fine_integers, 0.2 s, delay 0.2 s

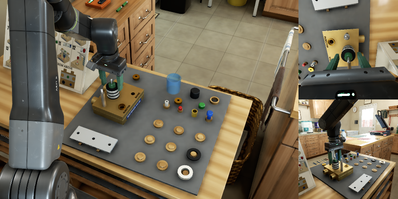R 549 122 941, 0 0 -100, 0 100 0, 58. Base. Camera -120 -365 1677, 63 32 -71, 44 -90 -1
54940,12217,94075,10,-31402,-10,5791,0,0,0

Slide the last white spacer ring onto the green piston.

53459,9203,99002,8,-31422,-38,5791,2,1,0
